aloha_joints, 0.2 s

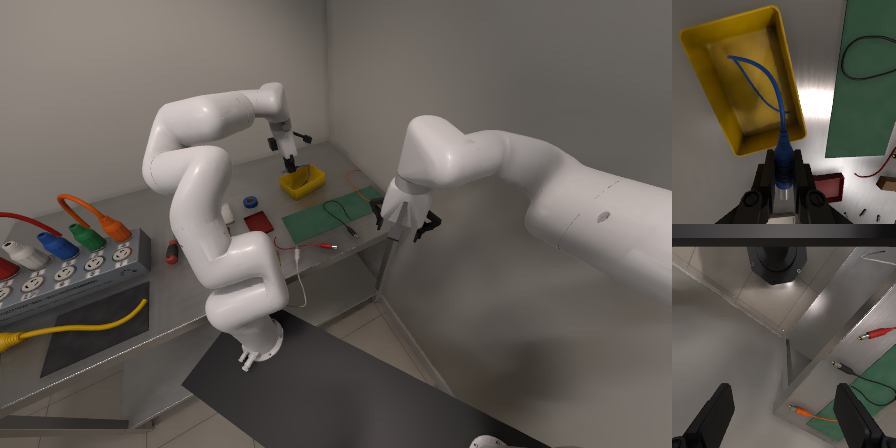R joints 45 5 4 96 0 79 -130, 388 52 208, 0 0 -100, 0 100 0, 89. L joints -48 24 32 82 -9 80 -50, 591 533 150, -3 -9 -100, -57 -82 9, 16. Camera -31 34 652, 61 29 -74, 43 -90 0
[-0.829, 0.427, 0.566, 1.434, -0.152, 1.399, -0.878, 0.18, 0.788, 0.083, 0.078, 1.673, -0.007, 1.384, -2.275, 1.00]

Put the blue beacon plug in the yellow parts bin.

[-0.789, 0.521, 0.556, 1.427, -0.191, 1.325, -0.903, 0.01, 0.788, 0.084, 0.077, 1.672, -0.007, 1.386, -2.275, 1.00]
